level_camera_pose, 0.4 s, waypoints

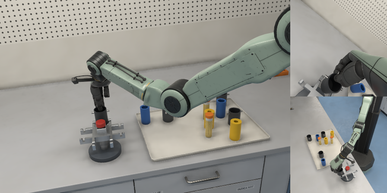R -239 617 1113, 1 100 -7, -21 7 97, 0, tips 20 49 148, 30 64 149, 8 63 149, -14 51 67. Base. Camera 1686, -3 46 89, 100 7 0
R440654528501600493479507597000t500500500i500500500m500500500r500500500 B500500500

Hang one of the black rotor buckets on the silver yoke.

R440665528501600493478507597000t502521491i498490496m499490495
